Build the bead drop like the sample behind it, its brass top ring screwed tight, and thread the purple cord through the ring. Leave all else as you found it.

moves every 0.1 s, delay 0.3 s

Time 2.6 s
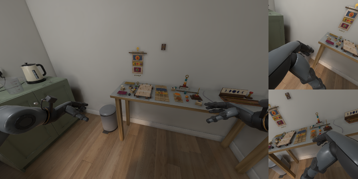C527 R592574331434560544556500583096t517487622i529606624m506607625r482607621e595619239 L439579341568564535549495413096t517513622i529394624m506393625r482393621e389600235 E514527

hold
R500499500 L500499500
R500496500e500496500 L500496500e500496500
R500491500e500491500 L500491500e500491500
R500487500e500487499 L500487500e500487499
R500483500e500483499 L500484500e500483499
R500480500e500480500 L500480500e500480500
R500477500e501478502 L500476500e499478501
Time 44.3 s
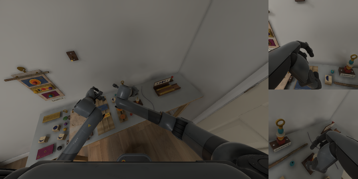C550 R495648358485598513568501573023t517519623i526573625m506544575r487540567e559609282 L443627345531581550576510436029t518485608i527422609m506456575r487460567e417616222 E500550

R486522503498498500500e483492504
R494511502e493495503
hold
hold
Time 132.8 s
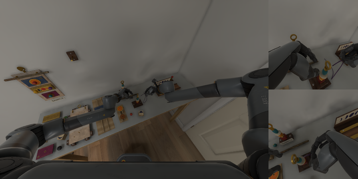C550 R528648361431571485524542588000t518539608i524550609m506544565r487542558e605549295 L495648358569571514520501402008t517471624i525436625m506457575r487460567e400596270 E500550

hold
hold
hold
hold
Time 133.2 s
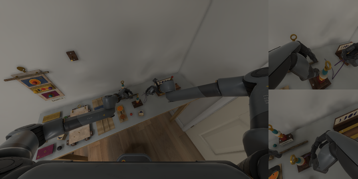C550 R529648361431571485524542588000t518539608i524550609m506544565r487542558e605548295 L495648358569571514520501402008t517471624i525436625m506457575r487460567e400596270 E500550

hold
hold
hold
hold
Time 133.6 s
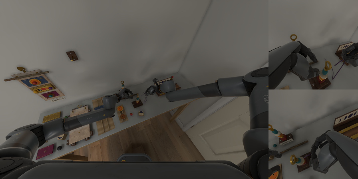C550 R529648361431571485524542588000t518539608i524550609m506544565r487542558e605548295 L495648358569571514520501402008t517471624i525436625m506457575r487460567e400596270 E500550

R500501500500500503500
R500502500499500506500
R500502500498501508500
R499501500498500508500
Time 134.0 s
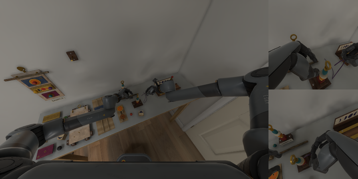C550 R529648361431571485524542588000t518539608i524550609m506544565r487542558e605548295 L495648358569571514520501402008t517471624i525436625m506457575r487460567e400596270 E500550

R500502500499500508500
R499502500499500508500
R500502500498500508500
R500501500498500508500
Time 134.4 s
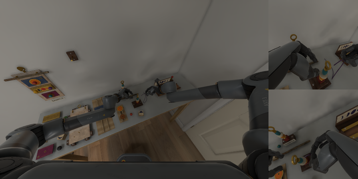C550 R528649361424563484519546587000t518539608i524550609m506544565r487542558e606552294 L495648358569571514520501402008t517471624i525436625m506457575r487460567e400596270 E500550

R500502499498500508500
R499501499499500508500
R499501500499500508500
R500502500498500508500
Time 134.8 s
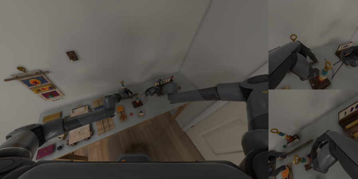C550 R528649361417553482514550586000t518539608i524550609m506544565r487542558e606555293 L495648358569571514520501402008t517471624i525436625m506457575r487460567e400596270 E500550

R499502500498500508500
R499502500499500507500e500511498
R499502500499500507500
R500502499498500508500
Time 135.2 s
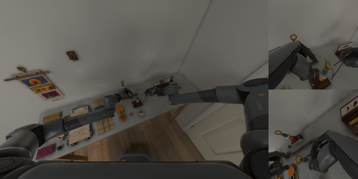C550 R527649361411542481507553584000t518539608i524550609m506544565r487542558e606558293 L495648358569571514520501402008t517471624i525436625m506457575r487460567e400596270 E500550

R500502500498500507500
R499502500499500506500
R499501500499500504500
hold
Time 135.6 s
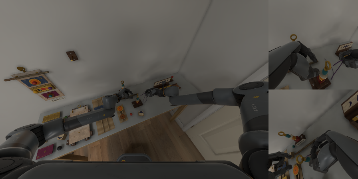C550 R527650361407531480501555583000t518539608i524550609m506544565r487542558e606562293 L495648358569571514520501402008t517471624i525436625m506457575r487460567e400596270 E500550

hold
hold
hold
hold
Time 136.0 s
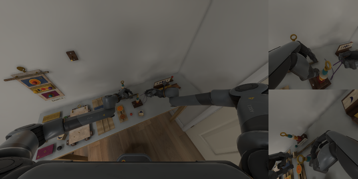C550 R527650361405525480498557582000t518539608i524550609m506544565r487542558e605564293 L495648358569571514520501402008t517471624i525436625m506457575r487460567e400596270 E500550

hold
hold
hold
hold
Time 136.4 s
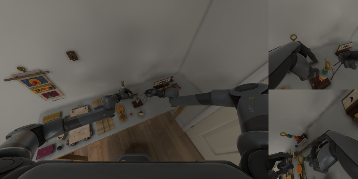C550 R527650361405526480498557582000t518539608i524550609m506544565r487542558e605564293 L495648358569571514520501402008t517471624i525436625m506457575r487460567e400596270 E500550

R494498499
R488497498
R487498498
R488500498
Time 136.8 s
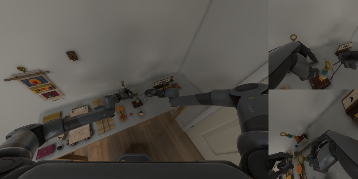C550 R527650361405526480498557582000t518539608i524550609m506544565r487542558e605564293 L495648358569571514520501402008t517471624i525436625m506457575r487460567e400596270 E500550

R489503498
R490505498
R490506498
R488506498
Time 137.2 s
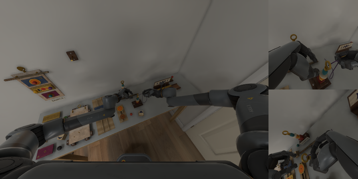C550 R521649360405525480498557582000t518539608i524550609m506544565r487542558e604565293 L495648358569571514520501402008t517471624i525436625m506457575r487460567e400596270 E500550

R487504498
R488502498
R492500498
hold
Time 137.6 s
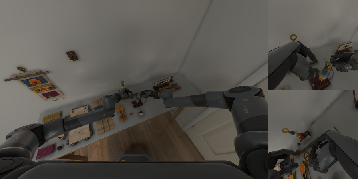C550 R516652359405526480498557582000t518539608i524550609m506544565r487542558e602568294 L495648358569571514520501402008t517471624i525436625m506457575r487460567e400596270 E500550

hold
hold
hold
L502501499497497499500
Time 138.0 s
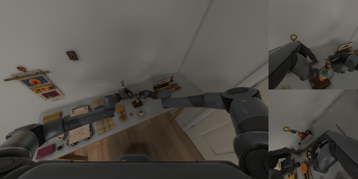C550 R514652359405526480498557582000t518539608i524550609m506544565r487542558e602570294 L495648358569571514520501402008t517471624i525436625m506457575r487460567e400596270 E500550

L505502498495495499500
L507503498495495499500
L506503498495495499500
L507503498494495499500e505500505
L507504498494495499500e506501506
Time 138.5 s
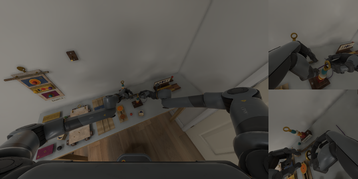C550 R514652359405526480498557582000t518539608i524550609m506544565r487542558e602570294 L496648358569571514523497403008t517471624i525436625m506457575r487460567e401597271 E500550

L508507500496496499500e509505504
L509510501e510507503
L507506501
hold
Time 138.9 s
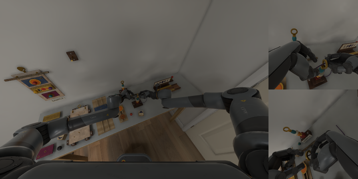C550 R514652359405526480498557582000t518539608i524550609m506544565r487542558e602570294 L499650357569571514531489405008t517471624i525436625m506457575r487460567e404598273 E500550

hold
hold
hold
hold
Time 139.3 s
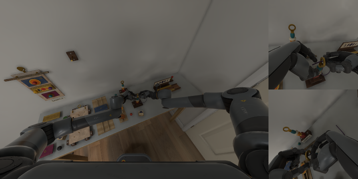C550 R514653359405526480498557582000t518539608i524550609m506544565r487542558e601570294 L501653358569571514532487406008t517471624i525436625m506457575r487460567e406600273 E500550

hold
Lt500498500i500502500
Lt500494500i499505500
hold
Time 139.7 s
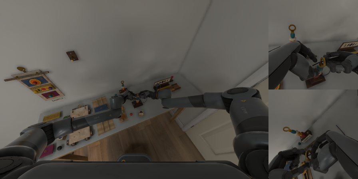C550 R514652359405526480498557582000t518539608i524550609m506544565r487542558e602570294 L501653358569571514532487406008t517471624i525436625m506457575r487460567e406600273 E500550

Lt500495500i499506500
Lt500495500i499506500
Lt500495500i499506500
Lt500495500i499506500
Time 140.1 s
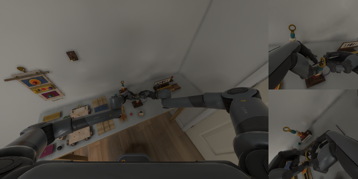C550 R514652359405526480498557582000t518539608i524550609m506544565r487542558e602570294 L501653358569571514532487406001t517466624i525441625m506457575r487460567e406600273 E500550

Lt500495500i499506499
Lt500495500i499507498
Lt500494499
Lt501493499i500503499
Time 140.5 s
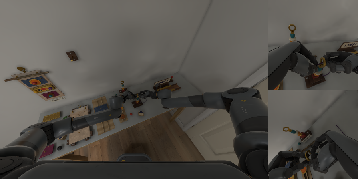C550 R514652359405526480498557582000t518539608i524550609m506544565r487542558e602570294 L501653358569571514532487406000t517462624i524447626m506457575r487460567e406600273 E500550

Lt501493498i500506498m500500499r500500499
Lt501490496i499510496m500500497r500500497
Lt502487495i499514494
Li499513495m500500497r500500497
Lt502489496m500500497r500500497
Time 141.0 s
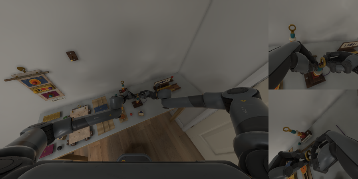C550 R514652359405526480498557582000t518539608i524550609m506544565r487542558e602570294 L501653358569571514532487406000t517459624i524448625m506457575r487460566e406600273 E500550

Lm500500497r500500497
Lm500500497r500500497
Lm500500497r500500497
Lm500500497
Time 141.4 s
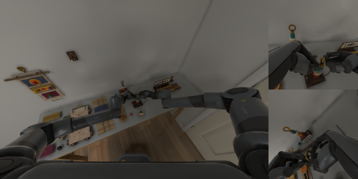C550 R514652359405526480498557582000t517539608i524550609m506544565r487542558e602570294 L501653358569571514532487406000t515458623i524450625m506456571r487460562e406600273 E500550

Lm500500497r500499498
R500500500500501500500t500502498i500499498m500500501r500500501 Lm500500497r500499498
R501500500500502500500t500497500i500505500m500500505r500499505
R501500500500502500500t500492500i501511500m500500509r500498508 Lm500499498r500499499
R501500499500502500500t500491501i501511501m500499507
R500500499500503500500t500494500m500500505r500500504 Lm500499499r500499499
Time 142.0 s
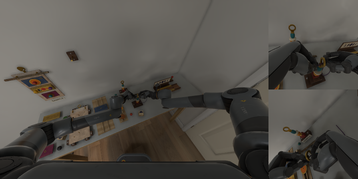C550 R513653359405526480498557582000t517539608i524550609m506544566r487542558e602570293 L501653358569571514532487406000t515458623i524451625m506456565r487459558e407600273 E500550

R500499500r500500502
R508497501 L493499498
R518493503501501499500 L483499496
R527489501502503497500 L476501495
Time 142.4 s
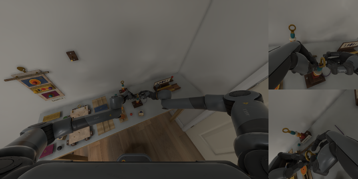C550 R514653359405526484501557582005t517531608i525562609m506543574r487540566e603572291 L501653358569571514532487406000t515458623i524451625m506455564r487458557e406600273 E500550

R530486495504507494500 L474504494
R531486490506510491500 L472508493
R530485488507511489500 L470512491e485494484
R530485489507511489500 L470515491e487495483
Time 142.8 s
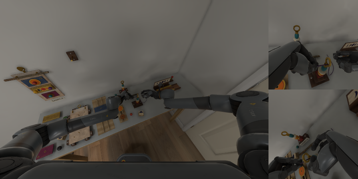C550 R520650360405528487505556583006t517531607i525562609m506544575r487540567e608569288 L495653356569571514532487406000t515458623i524451625m506455563r486458556e402598270 E500550

R529485490507512489500 L470517493e490497483
R528486490507513489500 L473517495e492499484
R527486490506513489500 L478514495e494500487
R527486489506513489500 L487508497e497500492
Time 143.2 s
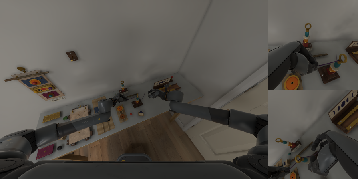C549 R533645356410543504525546585006t517531607i525562609m506544575r487540567e619577267 L482657353569571514532487406000t515458623i524451625m506455563r486458556e396596264 E500550

R526486489506513489500 Le499500497
R526486489505514489500 L500500500
R526486489504514489500e505494482
R525487489504513489500e505492486
